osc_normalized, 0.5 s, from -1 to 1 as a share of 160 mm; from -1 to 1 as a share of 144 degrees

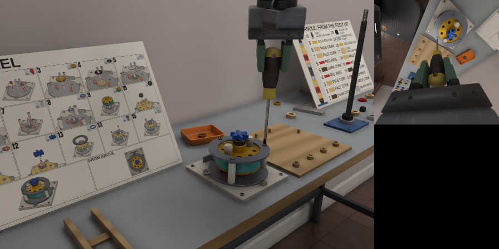R 415 226 993, 3 -6 -100, 77 64 -1, 31. Base. Camera 57 778 1119, 68 -63 -36, -68 -73 -1

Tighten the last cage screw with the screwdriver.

[-0.004, 0.001, 0.000, 0.001, 0.002, 0.015, 0.42, 0.000, 0.000, 0.000]
